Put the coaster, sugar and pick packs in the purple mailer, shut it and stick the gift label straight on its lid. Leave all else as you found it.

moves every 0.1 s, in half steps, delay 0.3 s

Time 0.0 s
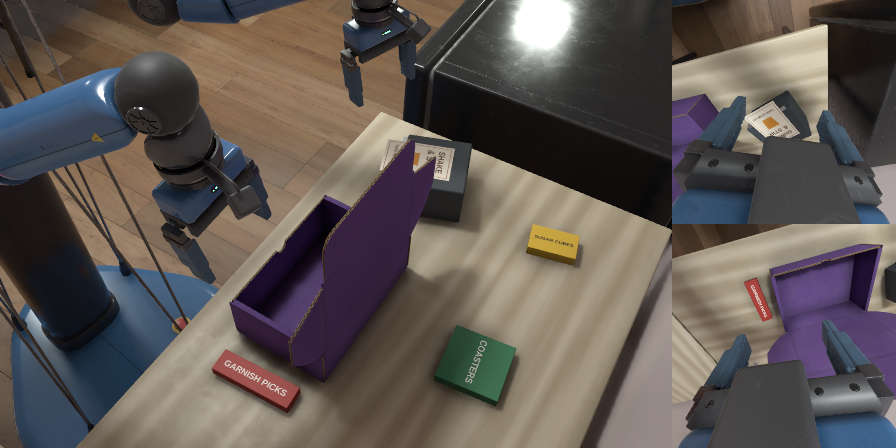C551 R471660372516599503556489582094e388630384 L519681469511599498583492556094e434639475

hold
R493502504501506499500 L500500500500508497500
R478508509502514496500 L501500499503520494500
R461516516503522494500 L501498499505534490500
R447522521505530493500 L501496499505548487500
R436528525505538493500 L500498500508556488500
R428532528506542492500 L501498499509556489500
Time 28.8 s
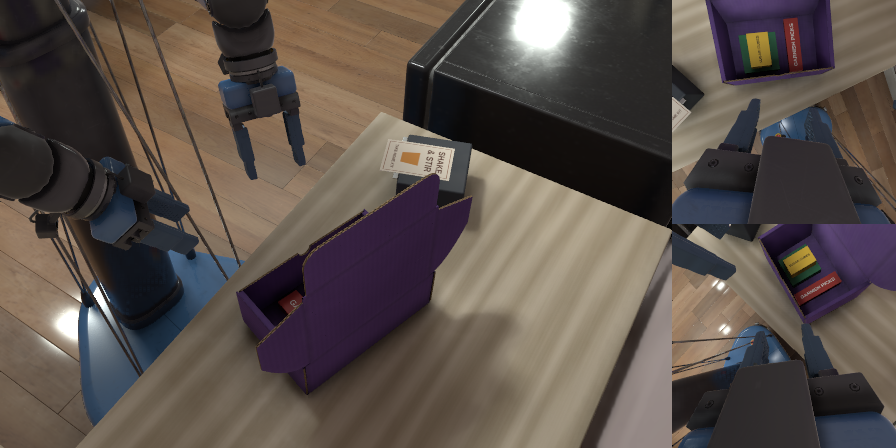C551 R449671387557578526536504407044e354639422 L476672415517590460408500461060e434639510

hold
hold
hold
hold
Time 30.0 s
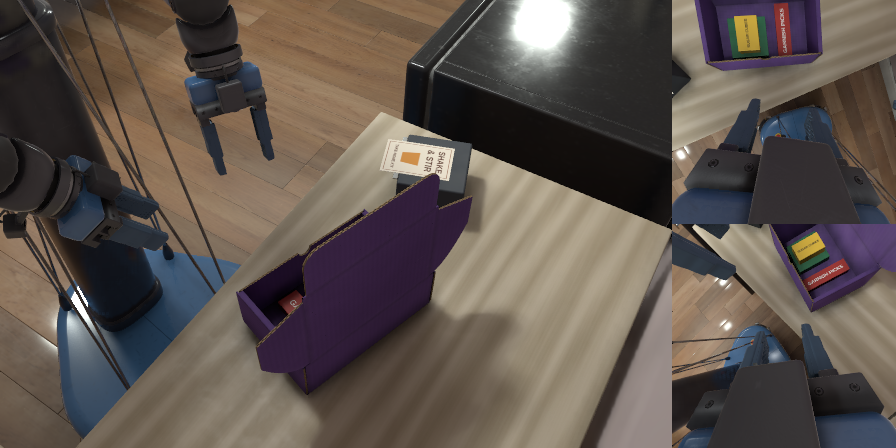C551 R443671388556578527538504408044e348639421 L469672417518590461409500459060e427639510

R570462485480496505500 L586480473509538489500
R593452481478496506500 L609478469511548488500
R604448478481496506500 L621476466509552489500
R606446480483494505500 L623476466506554492500
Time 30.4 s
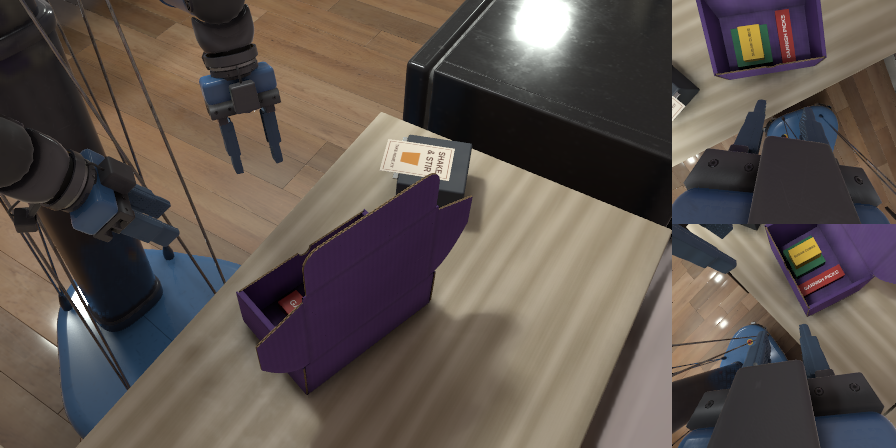C551 R450667387554581522539499408039e355641413 L477670414516591461404504471031e430641499

R606442480486492502500 L622474471500556497500
R603440480490490498500 L616472473493556501500
R601440481496488496500 L610474473487554506500
R600442482503486494500 L603478471482554513500
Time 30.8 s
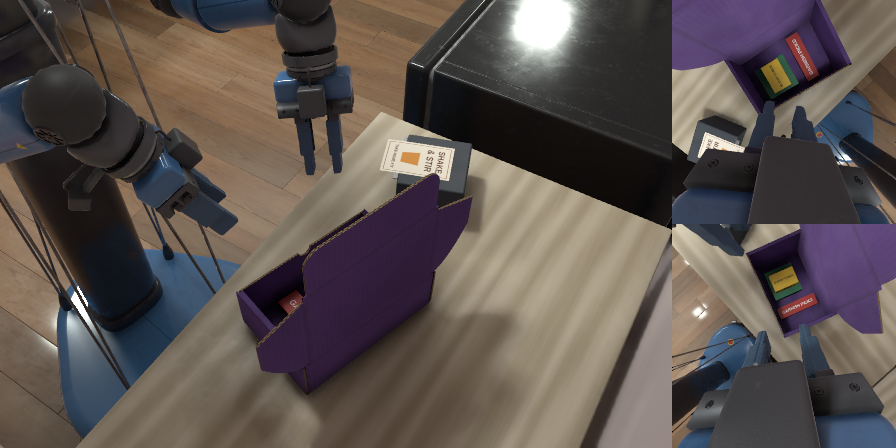C551 R473655382550586512543487411039e381641401 L504665406506592461401511512026e449640477

R594452482510484491500 L581486470479546516500
R586464484516484488500 L555494472478538520500
R569478489519486488500 L535500476479532522500
R553488493520488487500 L525502480483526520500
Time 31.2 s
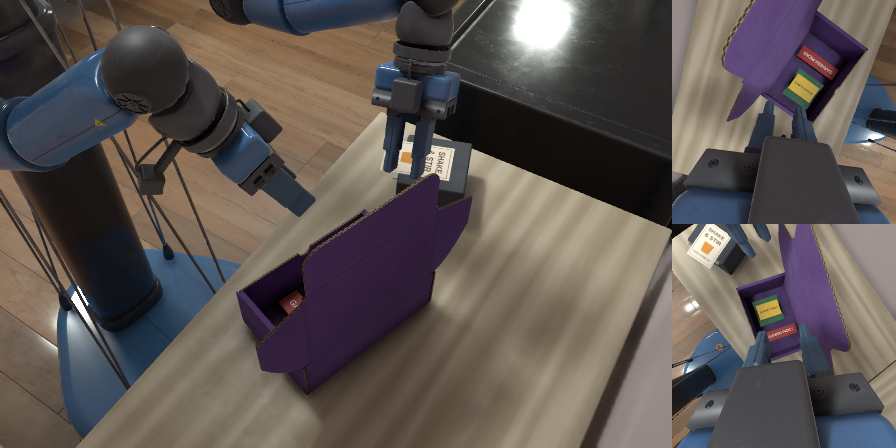C551 R496642377551584516552485416039e404633392 L528659400481587454414508550026e476630465

R541496498522490488500 L518504481486522521500
R534502499522490488500 L515504484486520521500
R527508500520492490500 L512504489488516519500
R518512500517494492500 L509504492491512517500
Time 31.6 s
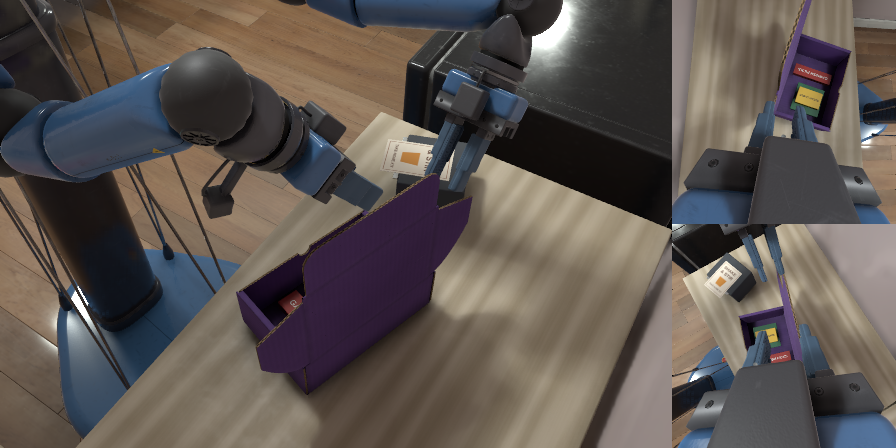C551 R510639375555577532559491420039e411628386 L536660395458576450426503567026e489621461

R510510502512496495500 L504504496494508511500
hold
R499498501
hold
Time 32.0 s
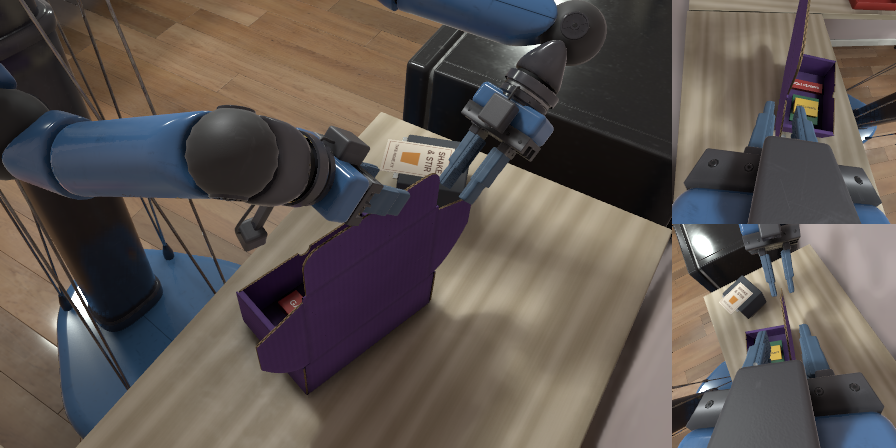C551 R516641375558567547564500423039e414625382 L539660392440562449435500576026e505601455

hold
hold
hold
L501502499
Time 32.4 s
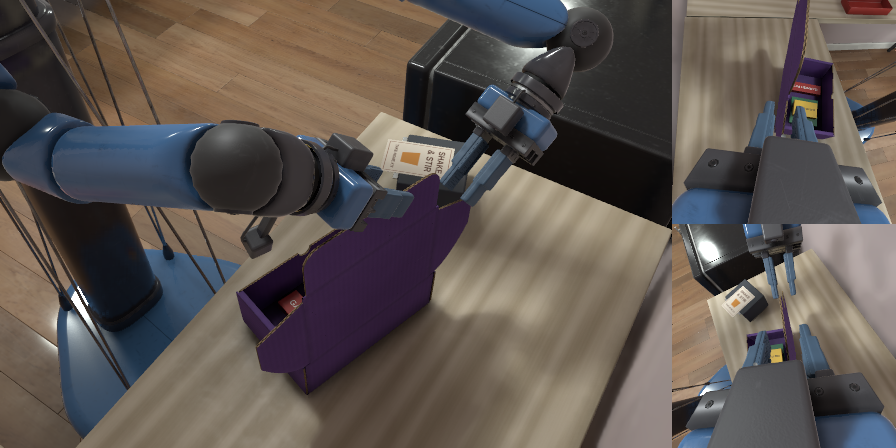C551 R516640375558566548564500423039e414625382 L539660392439561450436500577026e506601455

hold
hold
R499502501 L497500500
R496518504 L488518492502500496500
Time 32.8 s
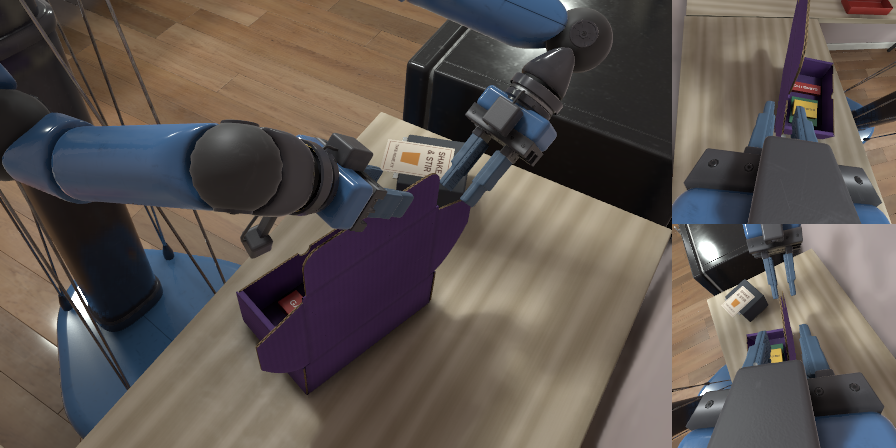C551 R517641375558566548564500423039e414625382 L539661392439561450436499577026e506600455

R491532505 L480538483505500493500
R491534505 L471552477506500492500
R493530504 L467556476508502490500
R494518503 L470550479506502492500
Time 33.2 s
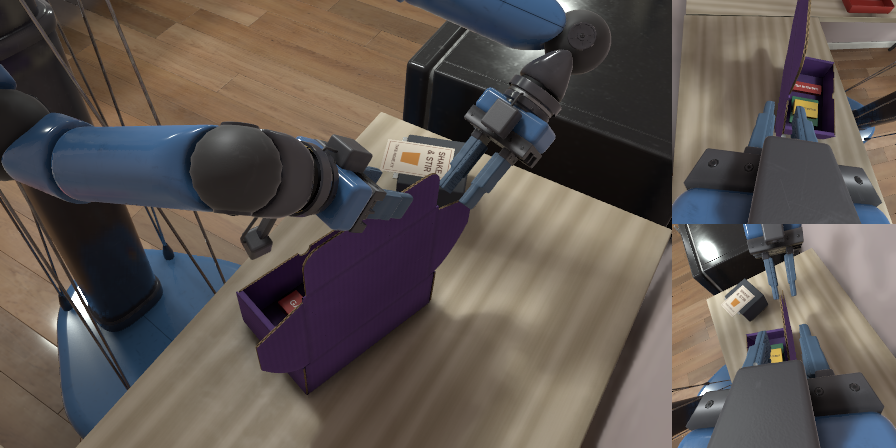C551 R516642376558566548564500423039e414625382 L538662391440562450436500577026e505602454

L481534485505500493500
L490518492
hold
hold
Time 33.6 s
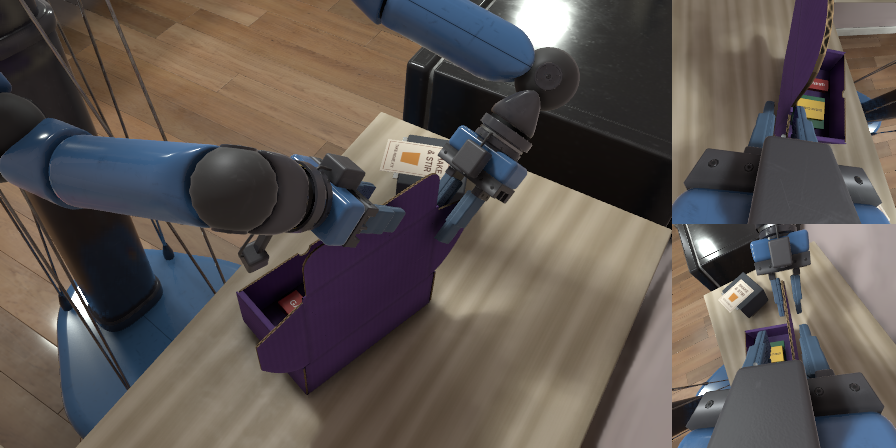C551 R515649376558566548564500423039e411627384 L531675386444569454437500577026e499606451

hold
hold
hold
L499498501
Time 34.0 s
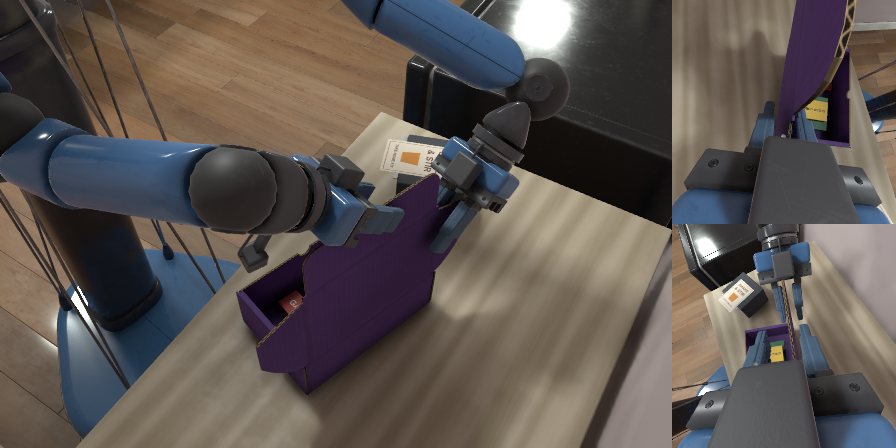C551 R515649376558566548564500423039e411627384 L530676385445570454437500577026e499606451

hold
hold
hold
L500498500500500500474
hold
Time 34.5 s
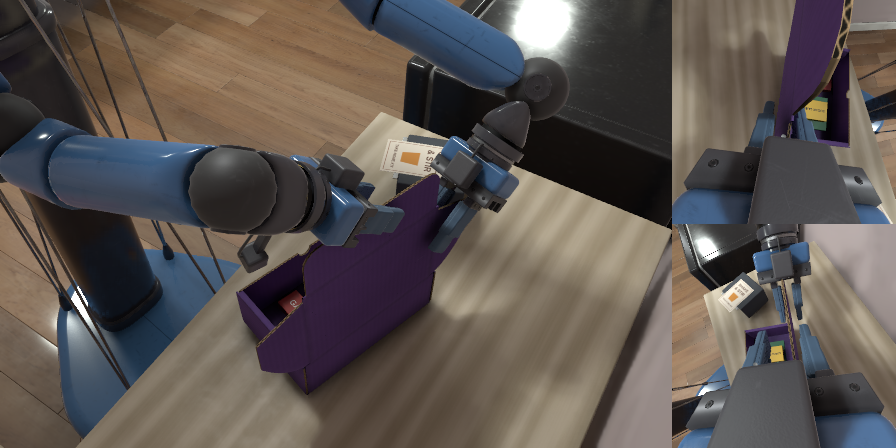C551 R515649376558566548564500423039e411627384 L530676385445570454437500577026e498607451

hold
hold
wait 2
R499494511
R494486529
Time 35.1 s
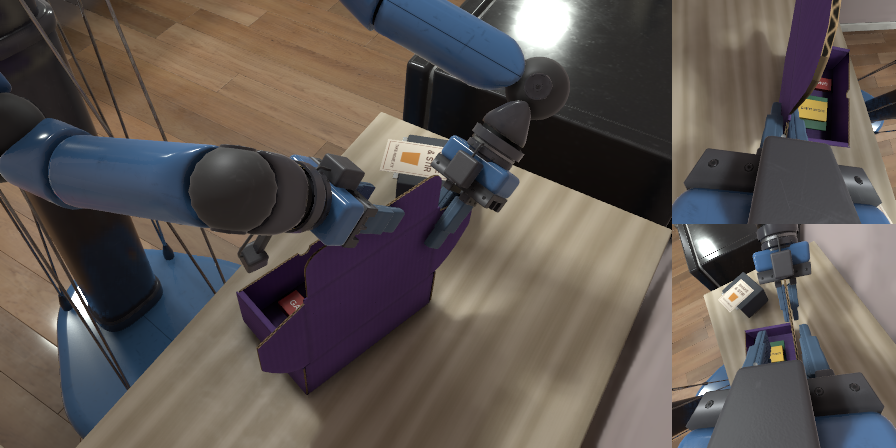C551 R515649376558566548564500423039e411627384 L530676385445570454437500577007e498607451

R484492542
R474508545
R470526544503498500500
R470546538
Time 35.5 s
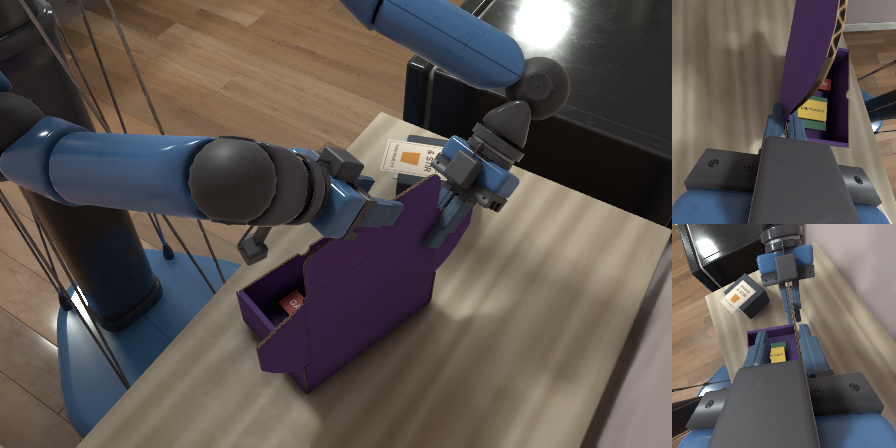C551 R514647380558566548564500423040e409629386 L530676385445570454437500577007e498607451

R476560527
R487566515
R496564504
R503558494
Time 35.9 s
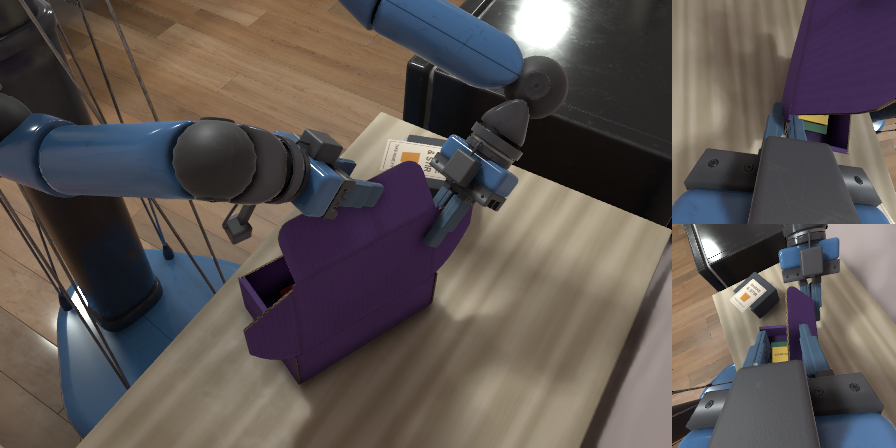C551 R508653389559565548564499423040e402634391 L530676386445570454437502578007e498607451

R500530497
R489490512
R487452515
R497422503
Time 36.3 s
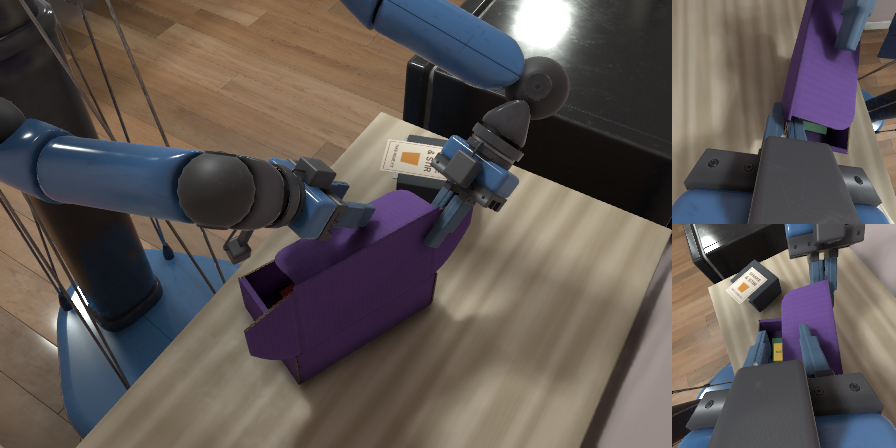C551 R508664389558565549564500423040e400634392 L530676385445570454437501578007e498607451

R500422482
R489450458500500500500
R468476435
R448488410
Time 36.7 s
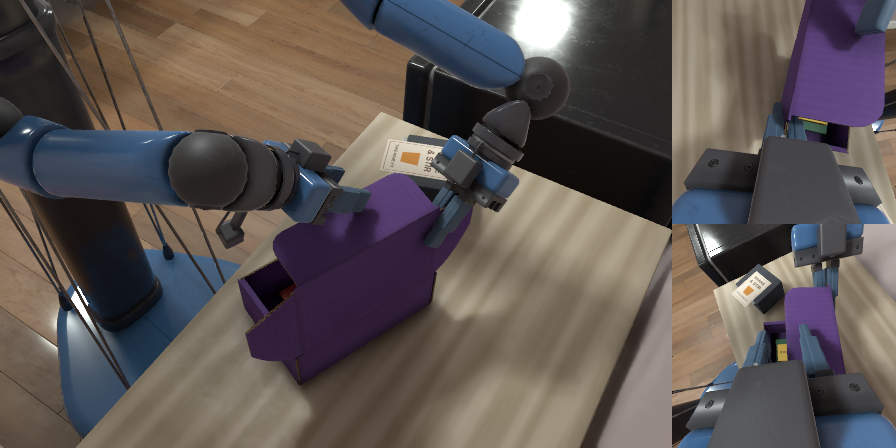C551 R506652390558565549564500423039e401634391 L530676385445570455437500578007e498607451

R434498395
R429506392501500499500
R430524393
R436544396
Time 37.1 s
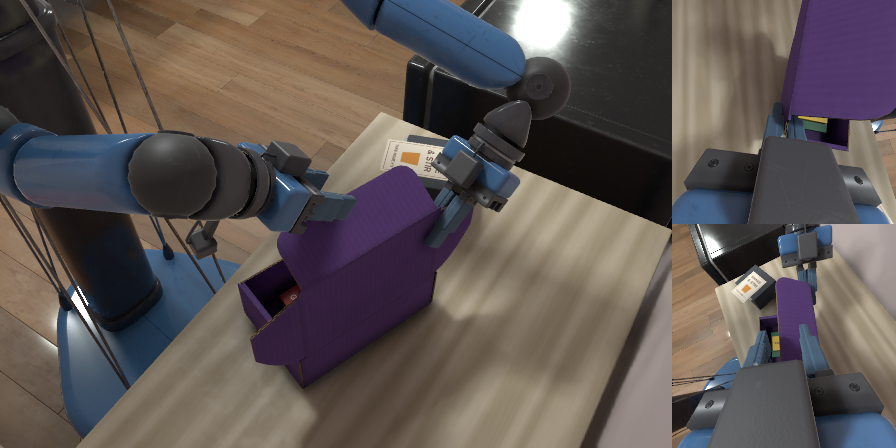C551 R500647377558565549564500423039e400633387 L530676385445570455437500577007e498607451

R442562409499500499500
R448578428
R458578454
R471560480
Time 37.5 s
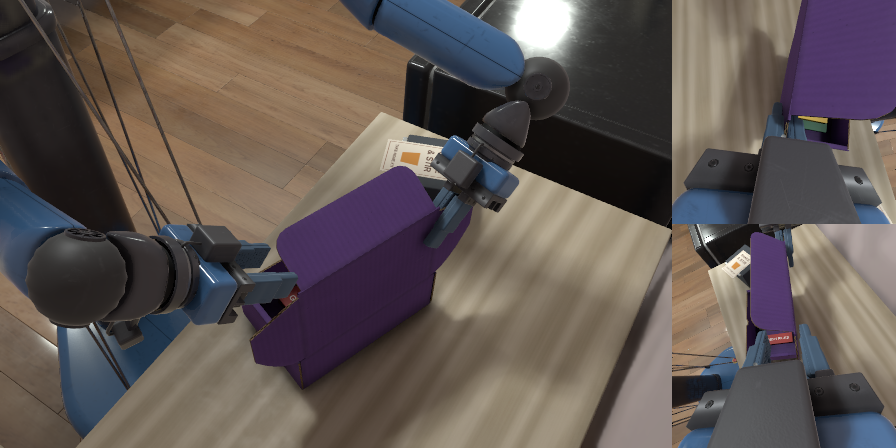C551 R482654350559564549564500423039e393633377 L530676385445570454437500577007e498607451

R483538496501500501500
R493516501
hold
hold
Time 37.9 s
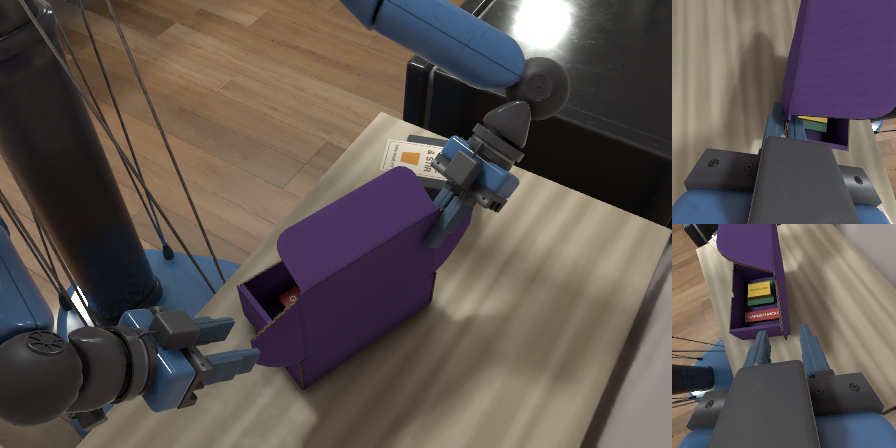C551 R474669342559564549564500423039e390633376 L530676385445570455437500577007e498607451

hold
hold
R501498501
hold
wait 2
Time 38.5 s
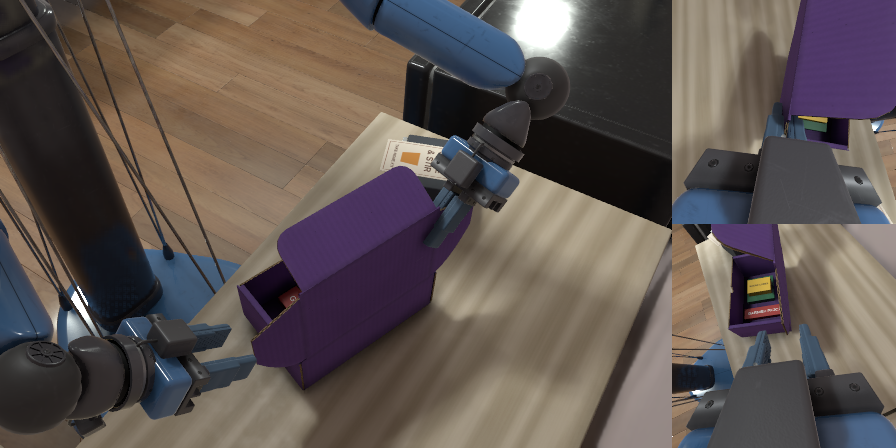C551 R474670342559564550564501423039e390633376 L530676385445570454437500577007e498607451

L497500500
R497500500 B500501499
R494500497 L494500497 B501503499
R492500497 L492500497500498500500 B501506498
R493498495 L490500498 B502507498
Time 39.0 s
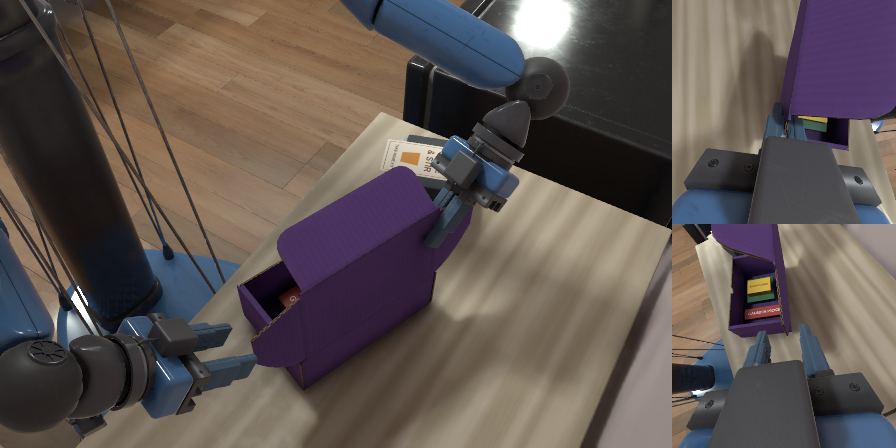C551 R474670342559564550564501423039e390633376 L530676385445570454437500577007e498607451

R492498497 L490500498 B502508498
R490498495500498500500 L489500497500498500500 B503510497
R488500492 L486500496 B503511496
R486500491 L485500495500498500500 B504512496
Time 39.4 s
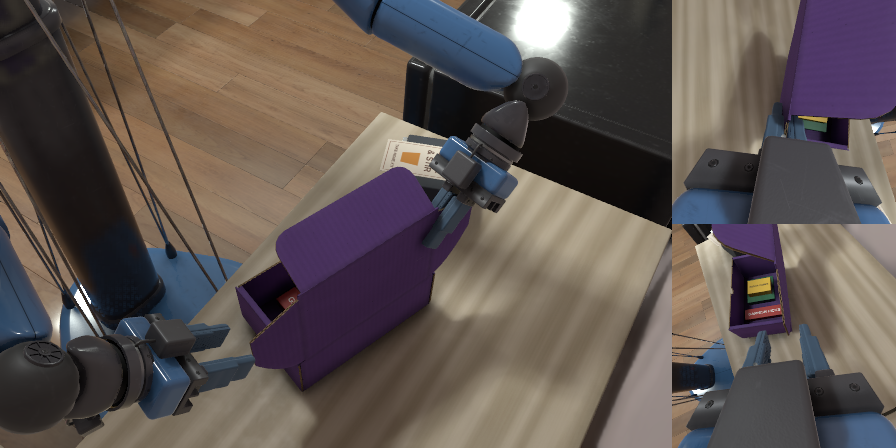C551 R474670342559564550564501423039e391634377 L530676385445570454436500577007e498610452

R486500491499498501500 L483500494 B504513496
R486500491 L482500495500498500500 B504514496
R485500489500498500500 L482500495 B503514496
R482500492 L479500495500498500500 B504515495
